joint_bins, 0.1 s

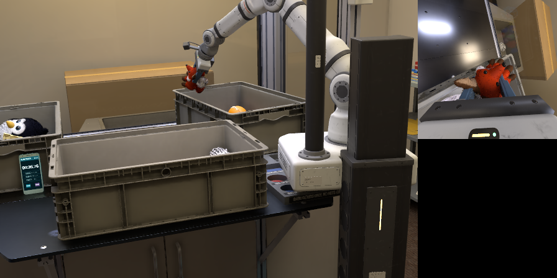R joints -39 41 77 -10 20 -53, 681 480 296, 55 37 -75, 79 3 61, 47. Torso joints 561. Base. Camera -1403 472 626, 96 -2 -28, -3 -100 -5

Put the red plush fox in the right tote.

134 133 123 130 125 112 87 128 128 128 128
